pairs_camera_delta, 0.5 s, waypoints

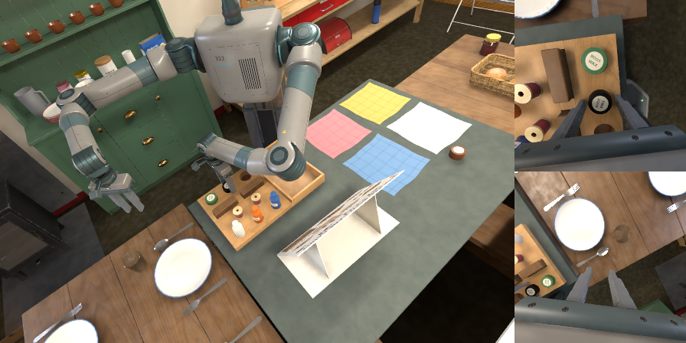R -450 133 1028, 19 64 74, -98 11 16, 41. L -128 62 1238, 20 63 75, -61 -51 60, 70. Base. Camera 985, -19 -64 -75

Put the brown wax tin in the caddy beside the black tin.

R: position x=+0 y=+0 z=+0 | L: position x=-5 y=-18 z=-21 rotation rx=-0.1 ry=-0.3 rz=+0.3 | base forward=+0 left=+0 turn_left=+0.0
